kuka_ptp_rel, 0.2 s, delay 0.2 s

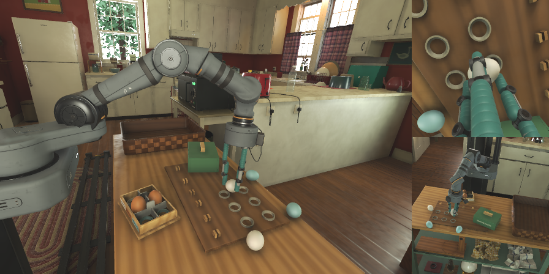R joints -26 44 52 67 -28 77 32, 615 -98 59, -11 -7 -99, -93 -35 12, 43. Torso joints 656. Base. Camera 277 -580 434, 40 85 -35, 91 -42 4

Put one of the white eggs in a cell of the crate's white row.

PTP_REL {A1 2.95, A2 -5.54, A3 2.69, A4 -3.28, A5 -4.85, A6 7.12, A7 -1.98}
GRIP(41.2)
